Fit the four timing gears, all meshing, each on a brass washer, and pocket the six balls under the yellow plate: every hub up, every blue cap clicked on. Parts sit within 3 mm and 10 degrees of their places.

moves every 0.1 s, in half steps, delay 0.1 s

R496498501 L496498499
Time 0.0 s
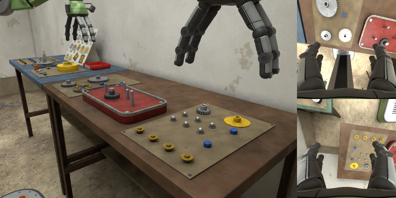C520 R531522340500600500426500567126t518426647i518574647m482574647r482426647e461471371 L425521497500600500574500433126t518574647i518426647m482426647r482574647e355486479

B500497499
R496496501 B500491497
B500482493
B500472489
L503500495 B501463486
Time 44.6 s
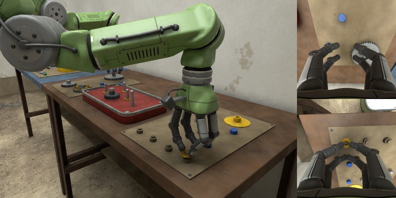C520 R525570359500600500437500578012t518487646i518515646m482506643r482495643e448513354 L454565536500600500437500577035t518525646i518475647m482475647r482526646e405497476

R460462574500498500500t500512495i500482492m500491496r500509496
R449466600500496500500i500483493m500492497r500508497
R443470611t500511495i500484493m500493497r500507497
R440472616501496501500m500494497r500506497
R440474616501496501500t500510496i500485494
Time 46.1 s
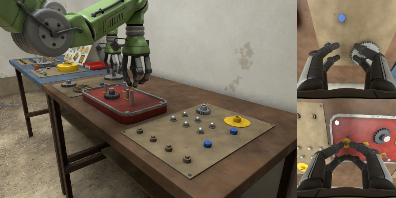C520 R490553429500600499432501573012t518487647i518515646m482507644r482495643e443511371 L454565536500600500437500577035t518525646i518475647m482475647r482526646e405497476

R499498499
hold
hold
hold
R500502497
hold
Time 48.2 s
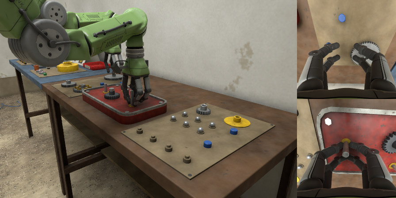C520 R489570430500600500432500573012t518486646i518514646m482506643r482495643e442516369 L454565536500600500437500577035t518525646i518475647m482475647r482526646e405497476

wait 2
Rt500507497i500490496m500498499r500502499
Rt500498499i500500499m500508502r500492502
Rt500492500i500507500m500514503r500485503
Rt500492501i500509501m500514503r500485503
Rt500494501i500508501
Rt500498500i500503500
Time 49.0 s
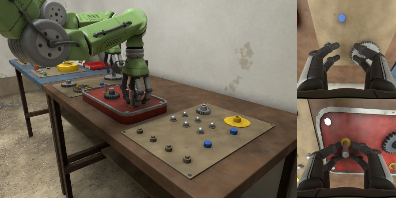C520 R489570430500600500432500573025t518479647i518520646m482519646r482481646e442516369 L454565536500600500437500577035t518525646i518475647m482475647r482526646e405497476

Ri500501500
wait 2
R499494499
R499476499
R500454497t500497500i500503500m500503500r500497500
R507434493t500496500i500504500m500504500r500496500
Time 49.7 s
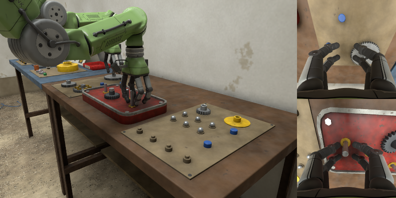C520 R489568430500600500432500573028t518478647i518522647m482522647r482478647e442515369 L454565536500600500437500577035t518525646i518475647m482475647r482526646e405497476

R520424489
R550434480499502501500
R580458467499504501500
R604486458
R614508454499504499500
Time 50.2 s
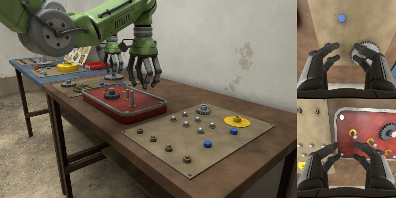C520 R501552425500600500433499574035t518474647i518526647m482525647r482475647e450509372 L454565536500600500437500577035t518525646i518475647m482475647r482526646e405497476

R618522453499504499500
R617528451499504499500
R615532453500504497500
R613532453
R607530455500504497500
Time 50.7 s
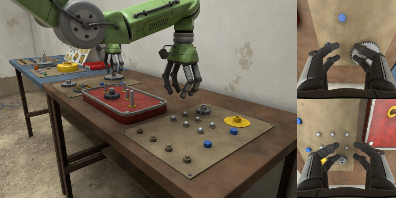C520 R529558414499600499435500576036t518474647i518526647m482526647r482474647e464506374 L454565536500600500437500577035t518525646i518475647m482475647r482526646e404497476

R595528461500504497500
R573522472
R548514481
R523504489
hold
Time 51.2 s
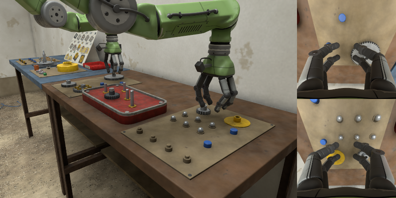C520 R551565406499600499437500577036t518474647i518526647m482526647r482474647e481498375 L454565536500600500437500577035t518525646i518475647m482475647r482526646e404498476

hold
hold
R499500499
hold
hold
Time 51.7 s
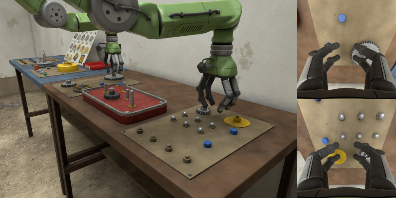C520 R551565405500600500437500577036t518474647i518526647m482526647r482474647e480498375 L454565536500600500437500577035t518525646i518475647m482475647r482526646e404497476

hold
hold
hold
R497496500
hold
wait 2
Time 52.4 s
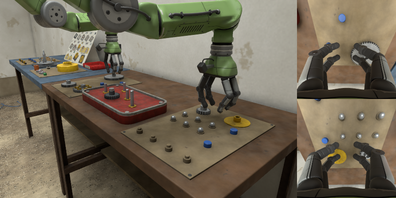C520 R551565406500600500437500577036t518474647i518526647m482526647r482474647e480498375 L454565536500600500437500577035t518525646i518475647m482475647r482526646e404497476

B503503500
B510513500
B519526499
B526537499
L496508513497500500500 B528540499
B525535500
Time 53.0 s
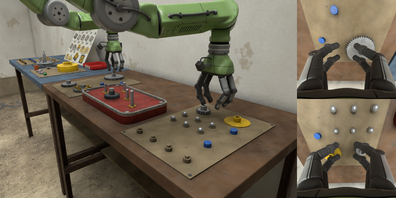C520 R551565415500600500437500578036t518474647i518526647m482526647r482474647e480498386 L454564545500600501437499578035t518525646i518475647m482475647r482526646e404497487

B517524500
hold
hold
hold
hold
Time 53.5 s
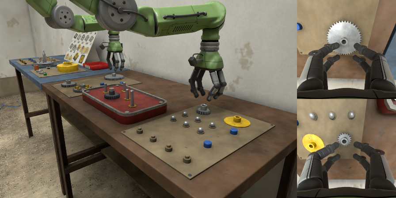C520 R550565429500600500437500578036t518474647i518526647m482526647r482474647e479499398 L453565559500600500437500578035t518525646i518475647m482475647r482526646e403498499

R498500510500500500500
hold
hold
hold
hold
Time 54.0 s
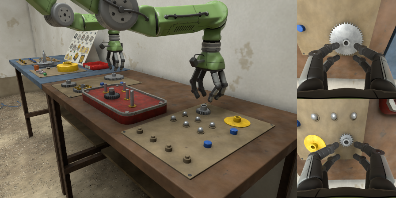C520 R550565430500600500437500578036t518474647i518526647m482526647r482474647e479498398 L453565560500600500437500578035t518525646i518475647m482475647r482526646e404497500

hold
hold
hold
hold
hold
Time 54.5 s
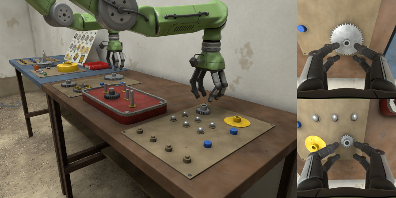C520 R550565428500600500437500578036t518474647i518526647m482526647r482474647e479498398 L453565559500600500437500578035t518525646i518475647m482475647r482526646e403497499

hold
hold
hold
L501514499
L504532499
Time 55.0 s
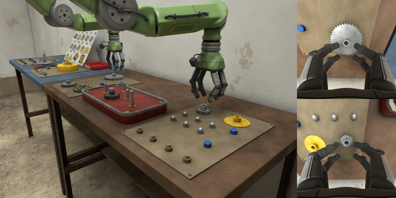C520 R550565429500600500437500578036t518474647i518526647m482526647r482474647e479498398 L453565559500600500437500578035t518525646i518475647m482475647r482526646e403497499

L501536499
L499530499
L499520499
L497510497
L497504497
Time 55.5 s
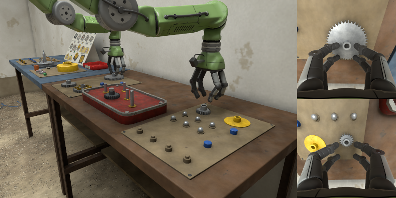C520 R550565429500600500437500578036t518474647i518526647m482526647r482474647e479498398 L454573560500600500437500578035t518525646i518475647m482475647r482526646e405495501

hold
hold
hold
Lt500495500i500506500m500506500r500495500
Lt500489500i500511500m500511500r500489500
Lt500489500i500512500m500512500r500488500
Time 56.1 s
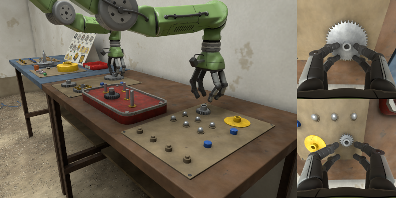C520 R550565429500600500437500578036t518474647i518526647m482526647r482474647e479498398 L454573560500600500437500578030t518523646i518477647m482477647r482523647e405495501

Lt500495500i500505500m500505500r500494500
Lt500494497i500510496m500509496r500492496
Lt500485492i500523488m500521489r500480489
Lt500476487i500534479m500531481r500470482
Li500533481m500523486r500477487
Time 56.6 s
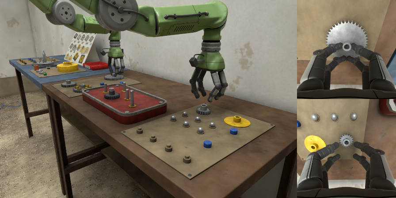C520 R550565429500600500437500578036t518474647i518526647m482526647r482474647e479498398 L454574560500600500437500578016t518517646i518485646m482495642r482506642e405495501

Lt500475488i500534481m500523487r500478488
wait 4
L496494499
hold
hold
hold
L497478491
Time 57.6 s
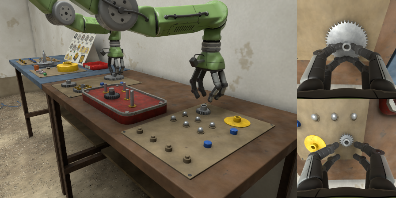C520 R550565429500600500437500578036t518474647i518526647m482526647r482474647e479498398 L454574560500600500437500578015t518516646i518485646m482496642r482506642e405495501

L499462482
L502452453500502500500i500535480m500522486r500477487
L505446422500506500500
L506454397500508500500
L509458391500508500500
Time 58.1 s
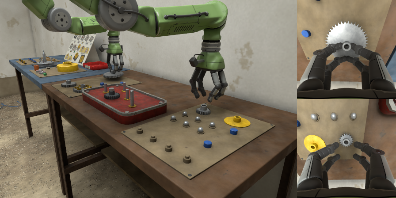C520 R550565429500600500437500578036t518474647i518526647m482526647r482474647e479498398 L454565549501600500439500579015t518516646i518484646m482496642r482506642e400506489

L507466390499506501500
L507468393499506501500
L507470393497508503500
L509470391497508503500
L509470391499508501500
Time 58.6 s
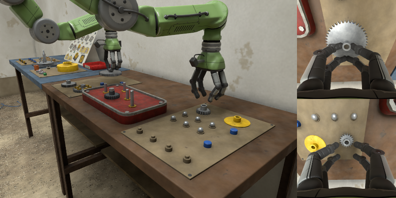C520 R550565429500600500437500578036t518474647i518526647m482526647r482474647e479498398 L456559524501600501443500582015t518516646i518484646m482496642r482506642e395513476

L506470391499508501500
L507470393499508501500
L509470391497508500500
L509472391497508500500
L509474391499508501500
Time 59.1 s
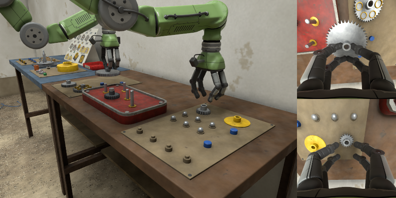C520 R550565429500600500437500578036t518474647i518526647m482526647r482474647e479498398 L458552493501600501450500586015t518516646i518484646m482496642r482506642e390516463

L507484395499506501500
L506498402499506501500e493494476
L504514429e493500482
L502522459497502500500e494504491
L500516486
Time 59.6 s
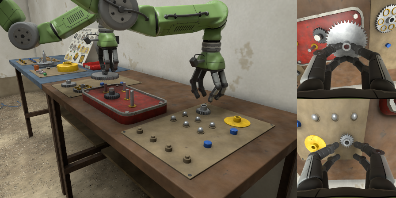C520 R550565428500600500437500578036t518474647i518526647m482526647r482474647e479498398 L460553470500600501454499589015t518515646i518484646m482496642r482506642e387517456

hold
L499496501
hold
hold
hold
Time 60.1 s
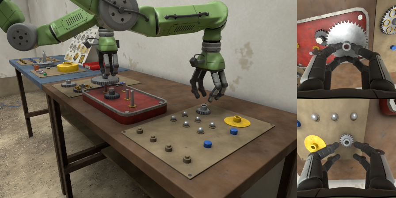C520 R550565429500600500437500578036t518474647i518526647m482526647r482474647e479498398 L460555470500600500454500589015t518515646i518484646m482496642r482506642e387517456

hold
hold
L496498501
hold
hold
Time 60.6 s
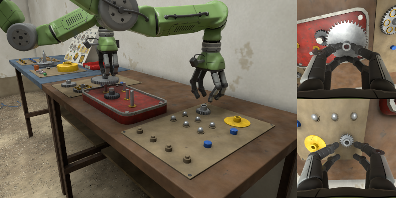C520 R550565429500600500437500578036t518474647i518526647m482526647r482474647e479498398 L460555470500600500454500589015t518515646i518484646m482496642r482506642e387517456

hold
L497498500
L497502497499498501500
L497506497
L499506499
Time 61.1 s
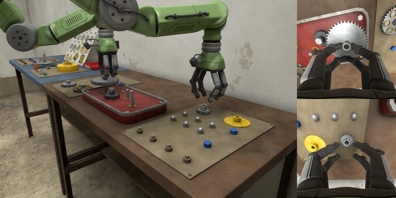C520 R550565429500600500437500578036t518474647i518526647m482526647r482474647e479498398 L459556470500600500453500589015t518515646i518484646m482496642r482506642e387517456

L497508500
L497512500
L497518500
L497520500
L497516500
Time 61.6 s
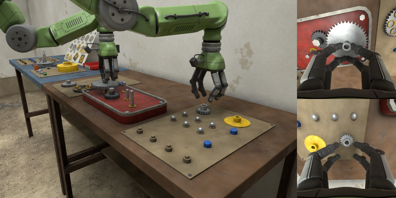C520 R550565429500600500437500578036t518474647i518526647m482526647r482474647e479498398 L460561469500600500453500588015t518515646i518484646m482496642r482506642e386518456

L497512500
L497508500
L497506500
L497504500
L497502500
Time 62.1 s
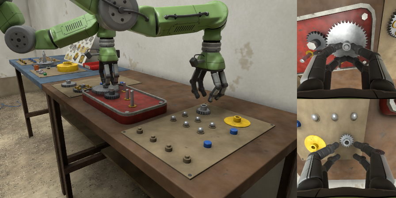C520 R550565429500600500437500578036t518474647i518526647m482526647r482474647e479498398 L460565469500600500453500588015t518515646i518484646m482496642r482506642e385519456

hold
L497496500
L497496500
hold
hold
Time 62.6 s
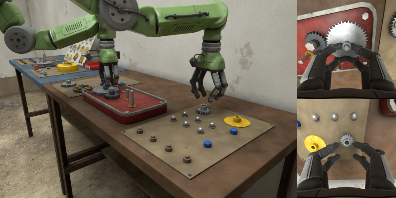C520 R550565429500600500437500578036t518474647i518526647m482526647r482474647e479498398 L460566469500600500453500588015t518515646i518484646m482496642r482506642e385519456

L497500500t500488495i500520492m500512494r500488494
Lt501500500i500501500m500501500r500499500
Lt500501500i500499500m500499500r500501500
Lt500501500i500499500m500499500r500501500
Lt500501499i500499499m500499499r500501499
Lt500502500i500498500m500498500r500502500
L497500500501500499500t500509500i500491500m500487502r500512502
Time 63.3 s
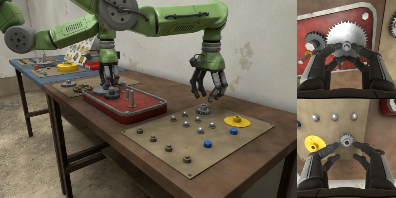C520 R550565429500600500437500578036t518474647i518526647m482526647r482474647e479498398 L460566469500600499453500588021t519519646i518481647m482493643r482508642e385519456

Li500492500m500485503r500515503
L496498499t500504500m500486503r500513503
Li500498500m500491502r500508502
Lt500499500r500505501
hold
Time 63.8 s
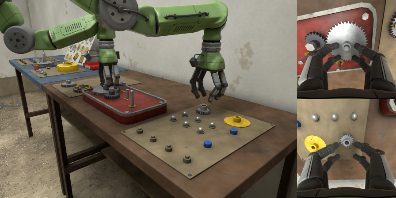C520 R550565429500600500437500578036t518474647i518526647m482526647r482474647e479498398 L459566469500600500453500588036t519525646i518474647m482476646r482524646e385519456

L497488503
L494468503m500499500
L481456515
L460456533500496500500
L434470556499494501500
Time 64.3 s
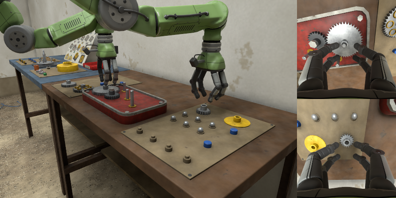C520 R550565429500600500437500578036t518474647i518526647m482526647r482474647e479498398 L456559473501600500452500588036t519525646i518474647m482475647r482526646e383519456

L415486574499492501500
L404504585501490501500
L404516588501490501500
L405520589501490501500
L405522589501490501500
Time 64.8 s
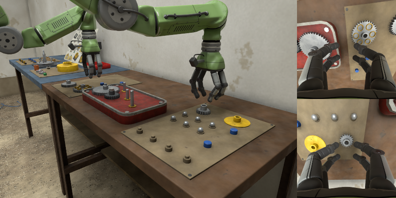C520 R550565429500600500437500578036t518474647i518526647m482526647r482474647e479498398 L436559491501600499446501584036t519525646i518474647m482474647r482526646e372520456

L405522589501490501500
L402522586501490501500
L404520582503490503500
L408520572503492503500
L423516558503494503500
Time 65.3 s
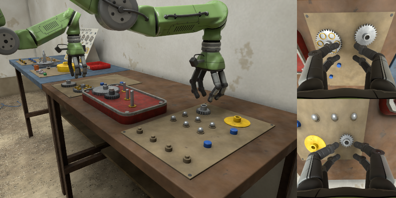C520 R550565429500600500437500578036t518474647i518526647m482526647r482474647e479498398 L410565515501600499439501579036t519525646i518474647m482474647r482526646e366520454

L443512542501496501500
L466506525
L484502512501498501500
hold
hold
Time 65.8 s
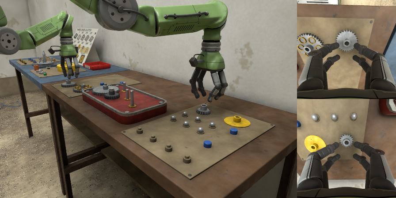C520 R550565429500600500437500578036t518474647i518526647m482526647r482474647e479498398 L402566521501600500437501578036t519525646i518474647m482474647r482526646e366520454

hold
hold
L500514500
L501528501
L500532500
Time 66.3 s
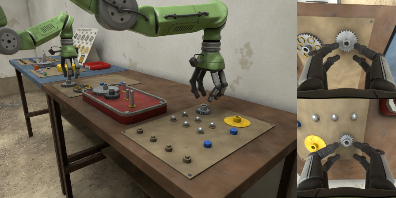C520 R550565429500600500437500578036t518474647i518526647m482526647r482474647e479498398 L402569521500600500437500578036t519525646i518474647m482474647r482526646e366521454

L500524500
L499516499
L497510500
hold
hold
